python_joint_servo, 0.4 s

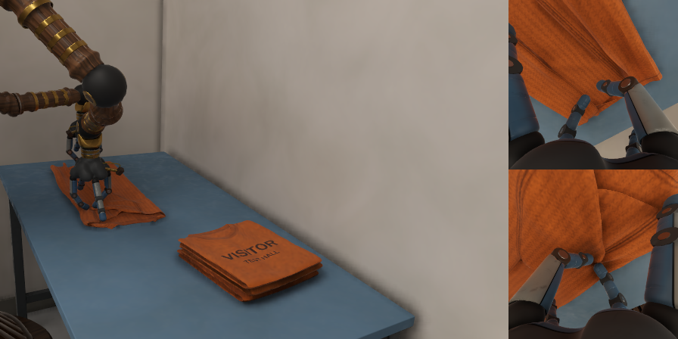R joints 56 52 -134 104 37 -66 -95, 415 -141 819, 1 3 -100, -99 17 0, 9, tips 0 -13 175, 140 0 163, 0 15 176, -143 0 160. L joints -51 7 58 90 -6 -94 -17, 571 247 852, 0 0 -100, -99 17 0, 25, tips 0 22 179, 146 0 157, 0 -22 179, -145 0 159. Torso joints 614. Base. Camera -290 -1683 1489, 66 69 -30, 74 -67 7
right.servo_j([0.973, 0.900, -2.341, 1.808, 0.652, -1.144, -1.659])
right.gripper.move(0.009)
right.move_thumb(0.000, -0.013, 0.175)
right.move_index(0.140, 0.000, 0.163)
right.move_middle(0.000, 0.015, 0.176)
right.move_ring(-0.143, 0.000, 0.160)
left.servo_j([-0.890, 0.124, 1.005, 1.568, -0.105, -1.632, -0.290])
left.gripper.move(0.025)
left.move_thumb(0.000, 0.022, 0.179)
left.move_index(0.146, 0.000, 0.157)
left.move_middle(0.000, -0.022, 0.179)
left.move_ring(-0.145, 0.000, 0.159)
torso.move(0.614)
base.move(0.000, 0.000, 0.000)

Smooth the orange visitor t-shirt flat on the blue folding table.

right.servo_j([0.971, 0.897, -2.342, 1.798, 0.655, -1.139, -1.663])
right.gripper.move(0.018)
right.move_thumb(0.000, -0.018, 0.178)
right.move_index(0.144, 0.000, 0.159)
right.move_middle(0.000, 0.018, 0.178)
left.servo_j([-0.847, 0.154, 1.006, 1.493, -0.130, -1.573, -0.325])
left.gripper.move(0.022)
left.move_thumb(0.000, 0.021, 0.179)
left.move_index(0.147, 0.000, 0.157)
left.move_middle(0.000, -0.021, 0.179)
left.move_ring(-0.147, 0.000, 0.157)
